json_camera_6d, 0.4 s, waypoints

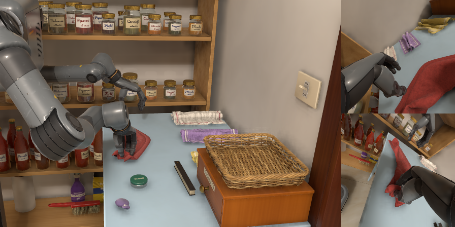R -171 142 1304, -2 93 36, 19 -35 92, 2, tips 18 42 121, 25 60 124, 6 60 125, -13 54 121. L -158 -24 1510, 5 93 37, -97 13 -21, 49, tips 16 -14 123, 27 -80 124, 6 -80 124, -16 -80 121. Base. Camera 630, 4 -93 -36
{"right": {"position": [-0.171, 0.142, 1.304], "rotation": [-0.981, -0.089, 0.170, 0.191, -0.353, 0.916], "gripper": 0.002, "thumb": [0.018, 0.042, 0.121], "index": [0.025, 0.060, 0.124], "middle": [0.006, 0.060, 0.125], "ring": [-0.013, 0.054, 0.121]}, "left": {"position": [-0.158, -0.024, 1.510], "rotation": [0.239, 0.349, -0.906, -0.970, 0.130, -0.206], "gripper": 0.049, "thumb": [0.016, -0.014, 0.123], "index": [0.027, -0.080, 0.124], "middle": [0.006, -0.080, 0.124], "ring": [-0.016, -0.080, 0.121]}, "base": [0.000, 0.000, 0.000]}

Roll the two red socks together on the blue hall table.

{"right": {"position": [-0.169, 0.120, 1.305], "rotation": [-0.981, -0.094, 0.167, 0.184, -0.227, 0.956], "gripper": 0.000, "thumb": [0.021, 0.065, 0.110], "index": [0.024, 0.042, 0.117], "middle": [0.006, 0.049, 0.120], "ring": [-0.013, 0.054, 0.121]}, "left": {"position": [-0.158, -0.024, 1.510], "rotation": [0.236, 0.347, -0.907, -0.971, 0.129, -0.204], "gripper": 0.049, "thumb": [0.016, -0.014, 0.123], "index": [0.026, -0.079, 0.124], "middle": [0.006, -0.080, 0.124], "ring": [-0.015, -0.080, 0.121]}, "base": [0.000, 0.000, 0.000]}
